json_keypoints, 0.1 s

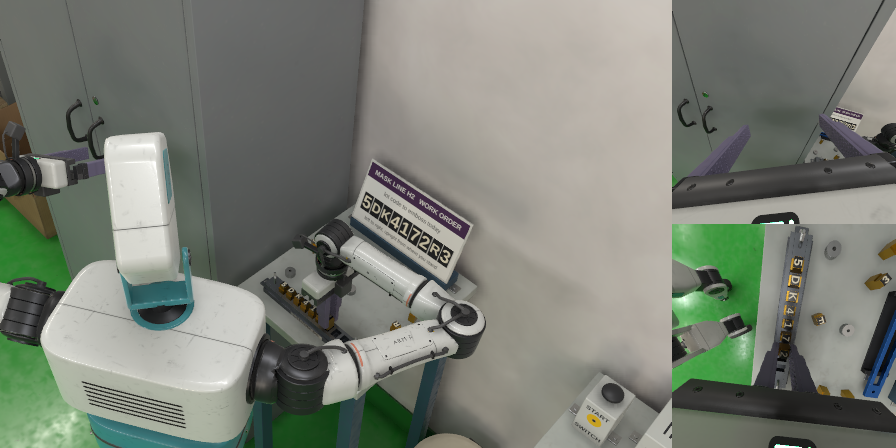R 386 -213 59, 0 0 -100, 86 -50 0, 19. L 392 257 404, 85 -38 -37, -26 -90 34, 128. Base. Camera -614 -406 1405, 68 13 -72, 24 -97 5
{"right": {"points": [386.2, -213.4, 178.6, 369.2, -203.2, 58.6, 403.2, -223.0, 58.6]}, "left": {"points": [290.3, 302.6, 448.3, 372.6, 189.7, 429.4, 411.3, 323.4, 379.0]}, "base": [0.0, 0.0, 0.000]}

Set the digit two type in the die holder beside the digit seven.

{"right": {"points": [386.3, -213.7, 170.1, 377.4, -208.1, 50.1, 395.0, -218.2, 50.0]}, "left": {"points": [290.3, 302.6, 448.3, 372.6, 189.7, 429.5, 411.3, 323.3, 379.0]}, "base": [-0.2, 0.0, 0.000]}
